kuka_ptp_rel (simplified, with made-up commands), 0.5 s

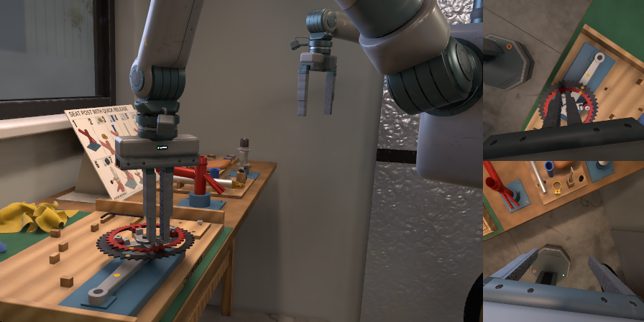R joints 111 32 -91 113 -70 92 -99, 510 -113 1087, 0 0 -100, 0 -100 0, 128. L joints -22 138 -30 121 128 -25 163, 382 552 903, 1 -1 -100, 34 94 -1, 11. Torso joints 670. Camera -173 958 1158, 66 -73 -18, -73 -68 4

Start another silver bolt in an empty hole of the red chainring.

L: PTP_REL {A1 -1.01, A2 -0.10, A3 0.20, A4 -0.08, A5 -0.36, A6 0.82, A7 0.39}
L: GRIP(0.2)
